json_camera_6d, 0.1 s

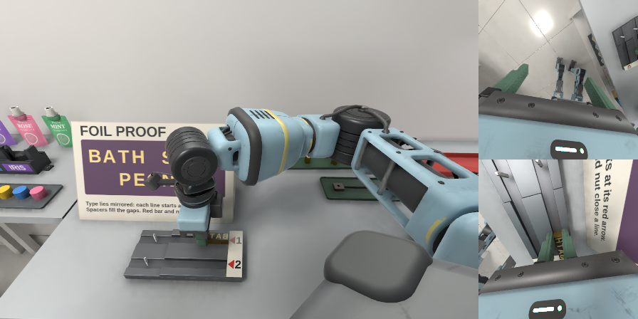R -76 159 464, -1 80 61, 2 -60 80, 16. L -317 135 60, 0 79 61, 76 -40 51, 110. Base. Head -40 38. Camera 1250, 0 -79 -61
{"right": {"position": [-0.076, 0.159, 0.464], "rotation": [-1.000, -0.022, 0.014, 0.024, -0.605, 0.796], "gripper": 0.016}, "left": {"position": [-0.317, 0.135, 0.060], "rotation": [-0.646, -0.462, 0.607, 0.763, -0.395, 0.511], "gripper": 0.110}, "base": [0.000, 0.000, 0.000], "head": [-0.701, 0.660]}

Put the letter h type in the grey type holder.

{"right": {"position": [-0.075, 0.159, 0.464], "rotation": [-1.000, -0.015, 0.019, 0.025, -0.605, 0.796], "gripper": 0.026}, "left": {"position": [-0.316, 0.135, 0.060], "rotation": [-0.646, -0.463, 0.607, 0.763, -0.395, 0.511], "gripper": 0.110}, "base": [0.000, 0.000, 0.000], "head": [-0.699, 0.659]}
